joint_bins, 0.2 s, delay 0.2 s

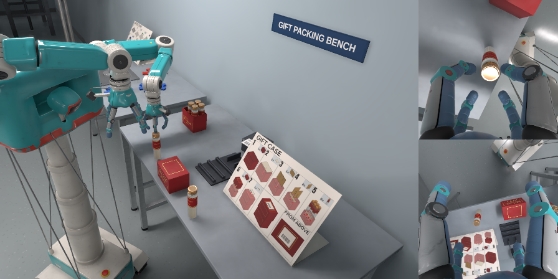R joints 124 31 -104 76 -48 79 148, 469 -37 416, 0 0 -100, 0 100 0, 126, tips 0 -73 123, 72 0 123, 0 72 123, -72 0 123. L joints 58 77 -71 134 -103 78 15, 316 296 183, 1 0 -100, 57 -82 0, 52, tips 0 33 123, 33 0 124, 0 -32 123, -32 0 123. Torso joints 604. Base. Camera 1082 -638 916, -38 74 -56, 88 48 4

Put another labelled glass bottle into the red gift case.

128 128 128 128 128 128 128 255 128 128 128 128 128 128 128 128 128 128 128 128 123 124 125 125 119 125 130 105 128 128 128 128 128 128 128 128 128 128 128 128 128 128 128 128
